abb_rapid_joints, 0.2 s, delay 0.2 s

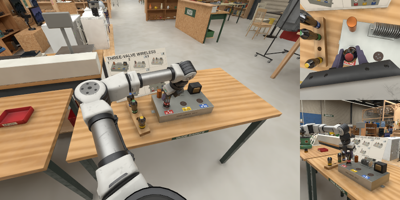R joints -42 100 89 104 104 95 77, 798 -27 132, 31 28 -91, 67 -75 0, 36. Torso joints 612. Base. Head 6 42. Camera 253 9 591, 74 8 -67, 11 -99 0
MoveAbsJ [-42.1,99.9,88.7,103.7,104.3,94.8,77.4], vmax, fine, tool0;
g_MoveTo 35.5;
Set_torso [612.4];
Set_base [0.0,0.0,0.0];
Set_head [6.0,41.9];

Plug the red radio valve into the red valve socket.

MoveAbsJ [-42.1,99.2,89.7,104.1,105.2,94.0,76.9], vmax, fine, tool0;
g_MoveTo 0.4;
Set_base [-0.2,0.2,0.0];
